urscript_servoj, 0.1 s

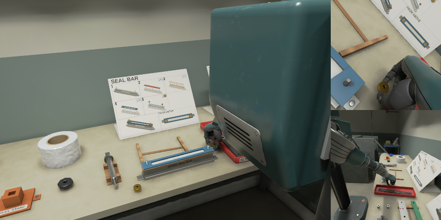R joints 80 46 -123 100 24 -33 81, 530 -135 15, 0 2 -100, 95 33 0, 9, tips 15 30 124, 15 64 125, 7 44 67, -9 40 60, -21 40 54. Torso joints 765. Camera -214 289 526, 89 -27 -37, -31 -95 -5
servoj([1.3893, 0.8010, -2.1430, 1.7514, 0.4178, -0.5774, 1.4140])
rq_move(230)
set_thumb([0.015, 0.030, 0.124])
set_index([0.015, 0.064, 0.125])
set_middle([0.007, 0.044, 0.067])
set_ring([-0.009, 0.040, 0.060])
set_little([-0.021, 0.040, 0.054])
set_torso([0.765])

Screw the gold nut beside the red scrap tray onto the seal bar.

servoj([1.4086, 0.8088, -2.1483, 1.7673, 0.4383, -0.5833, 1.4007])
rq_move(255)
set_thumb([0.017, 0.045, 0.120])
set_index([0.017, 0.048, 0.120])
set_middle([0.007, 0.044, 0.066])
set_ring([-0.009, 0.040, 0.058])
set_little([-0.021, 0.040, 0.053])
